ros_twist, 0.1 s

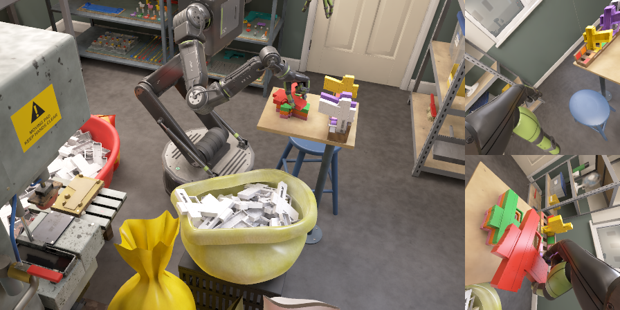R 518 -200 128, 44 -17 -88, 35 94 -1, 28, tips 15 16 124, 16 75 125, 6 45 63, -10 42 56, -22 42 51. L 366 340 261, 0 0 -100, -100 0 0, 96, tips 15 12 123, 21 -106 124, 4 -106 125, -13 -107 122, -28 -104 102. Base. Camera 899 -1493 975, -34 68 -65, 88 48 4

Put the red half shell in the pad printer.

right_twist: {linear: {x: -0.021, y: -0.265, z: 0.055}, angular: {x: -0.02, y: 0.03, z: -0.90}}
right_gripper: {position: 0.013}
right_thumb: {thumb_x: 0.000, thumb_y: 0.000, thumb_z: 0.000}
right_index: {index_x: 0.000, index_y: 0.000, index_z: 0.000}
right_middle: {middle_x: 0.000, middle_y: 0.000, middle_z: 0.000}
right_ring: {ring_x: 0.000, ring_y: 0.000, ring_z: 0.000}
right_little: {little_x: 0.000, little_y: 0.000, little_z: 0.000}
left_twist: {linear: {x: 0.000, y: 0.000, z: 0.000}, angular: {x: 0.00, y: 0.00, z: 0.00}}
left_gripper: {position: 0.096}
left_thumb: {thumb_x: 0.000, thumb_y: 0.000, thumb_z: 0.000}
left_index: {index_x: 0.000, index_y: 0.000, index_z: 0.000}
left_middle: {middle_x: 0.000, middle_y: 0.000, middle_z: 0.000}
left_ring: {ring_x: 0.000, ring_y: 0.000, ring_z: 0.000}
left_little: {little_x: 0.000, little_y: 0.000, little_z: 0.000}
cmd_vel: {linear: {x: 0.000, y: 0.000}, angular: {z: 0.00}}
